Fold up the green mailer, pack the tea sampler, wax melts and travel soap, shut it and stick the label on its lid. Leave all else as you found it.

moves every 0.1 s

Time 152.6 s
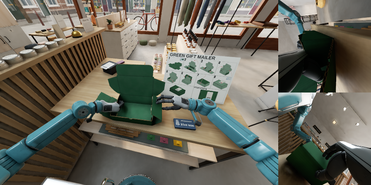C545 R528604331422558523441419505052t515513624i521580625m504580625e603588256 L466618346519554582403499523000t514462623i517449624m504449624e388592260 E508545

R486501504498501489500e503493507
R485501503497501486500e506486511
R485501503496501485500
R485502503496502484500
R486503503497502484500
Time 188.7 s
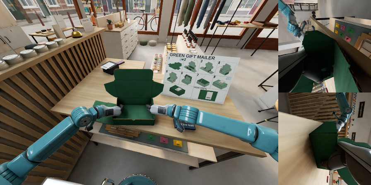C545 R521619337493570571401486504006t514546623i521566624m504567624e608573266 L465620339505560580400500506000t515463623i520450624m504450624e392598252 E508545

Rt503515493m500498499
Rt503513494i500501500m500498500
R496510499t503511496i500503500m500499500
R496512499t502509497i500504501m500500501
R497514500t502507498i500504501m500501500
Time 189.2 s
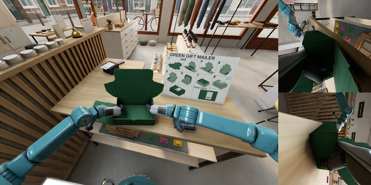C545 R521619337493570571401486504009t513545623i521569624m504568625e607573267 L465620339505560580400500506000t515463623i520450624m504450624e392598252 E508545

R497515500t503507498i500503501
Rt503507498i500503500
Rt503507498m500501500
Rt503507498
Ri500501500
Rt503506498
hold
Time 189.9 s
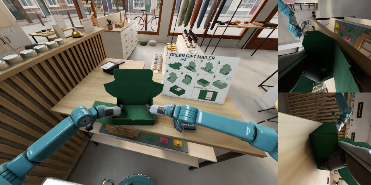C545 R520620337492571570401485504013t512543624i521573625m504569624e607573267 L465620339505560580400500506000t515463623i520450624m504451624e392598252 E508545

hold
hold
hold
hold
Ri500501500 Li500512494m501501499
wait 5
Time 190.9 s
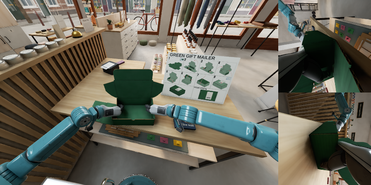C545 R520620337492571570401485504013t513543624i521574625m504569624e607573267 L465620339505560580400500506000t515463623i520450624m505450624e392598252 E508545

R500509500
R500504499
R500500500
R500497500
Ri500499500
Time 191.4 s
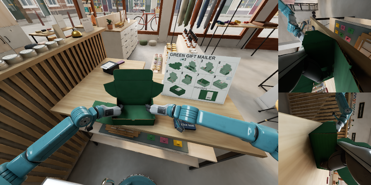C545 R520619337493570571401486503013t515544624i521574625m504569624e608572267 L465620339505560580400501506000t515463623i520450624m505450624e392598252 E508545

hold
hold
R499499500
hold
hold
Ri500504500m500503500
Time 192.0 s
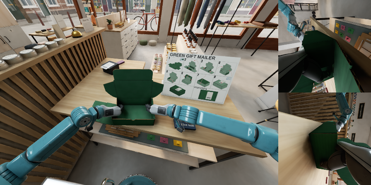C545 R520618337493569572401486503012t515544624i521573625m504569624e608573266 L465620339505560580400501506000t516463623i520450624m505450624e392598252 E508545

Rm500504501
Ri500504500
Ri500504500m500504501
Ri500504500
Ri500504500m500503500
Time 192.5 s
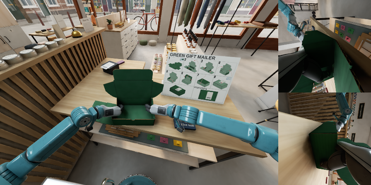C545 R520618337493569572401486503018t515544624i521580625m504575625e608573266 L465620339505560580400501506000t515463623i520450624m505450624e392598252 E508545

Ri500504500m500503500
Ri500504500m500503500
Rm500503500
Rm500503500
Ri500501500m500503500
Rm500503500
Rm500503500
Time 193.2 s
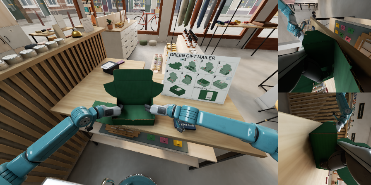C545 R520618337493569572401486503024t515544624i521584625m504581625e608573266 L465620339505560580400501506000t515463623i520450624m505450624e392598252 E508545

Rt500498501i500494501m500495500
R500501500m500495500
Rt500498500m500495500
R501501500i500495500m500495500
Ri500495500m500495500
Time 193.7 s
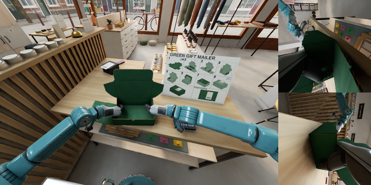C545 R520618337492569572401486503019t515541624i521577626m504574626e608573266 L465620339505560580400501506000t515463623i520450624m505450624e392598252 E508545

Ri500494500m500495500
Ri500494500m500495500
Ri500494500m500495500 Li499513494m500501501
Ri500494500m500495500
Ri500494500m500494500
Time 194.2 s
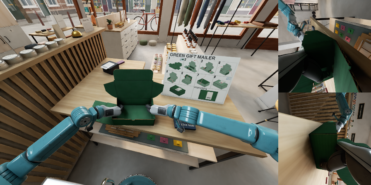C545 R520618337492569572401486503011t515541624i521568626m504567626e608573266 L465620339505560580400501506000t515462623i517450624m505450625e392598252 E508545

R501501501i500494500m500494500 L500505501i503514494m500502499
Ri500494499m500500499
Ri500494500m500501499
Rt500503499i500497499m500496499
Rt501510497i500493498m500493499
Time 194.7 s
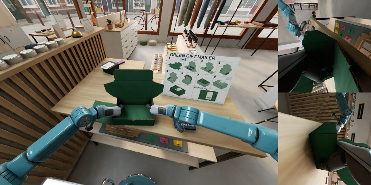C545 R520618337492569572401486503008t515541624i521563626m504566625e608573266 L465620339505560580400501506000t516463623i522450625m505450625e392598252 E508545

Rt502516494i499489496m500491498
R501501501500502500500t502516493i499488496 L501505502500502500500
R502501500500503500500t502516493i499488496m501492497 L502505504501503500500
R501501499500505500500 L504505507501505500500
R501501498500506500500 L505505509501506500500
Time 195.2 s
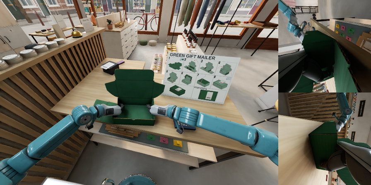C545 R521619336496569573401486508005t515543624i521562625m504564626e608575264 L467620341509559580401501511000t517463623i522450625m505450625e391597254 E508545

R500501497500507500500m500492497 L505505510500507500500
R500501497500507500500 L505505511500508500500
R500501497500507500500 L506505510500508500500
R500501497500507500500 L506505509500507500500
R499501498500505500500 L505505506500505500500
